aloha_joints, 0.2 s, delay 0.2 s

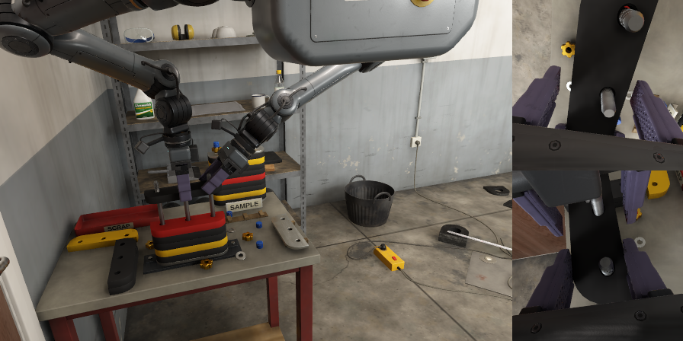R joints 63 2 -115 90 -13 -16 -112, 295 248 217, -1 75 -66, 100 1 0, 53. L joints 69 67 -106 124 -63 -26 53, 294 307 209, 0 0 -100, 100 1 0, 76. Torso joints 641. Base. Camera -571 305 573, 91 -20 -36, -24 -97 -5
[1.198, 1.163, -1.856, 2.159, -1.101, -0.461, 0.916, 0.81, 1.105, 0.027, -2.001, 1.576, -0.229, -0.274, -1.956, 0.56, 0.641, 0.000, 0.000, 0.000]

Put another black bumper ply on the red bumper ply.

[1.225, 1.187, -1.838, 2.196, -1.146, -0.441, 0.940, 0.81, 1.105, 0.018, -2.001, 1.571, -0.237, -0.282, -1.951, 0.45, 0.641, 0.000, 0.000, 0.000]
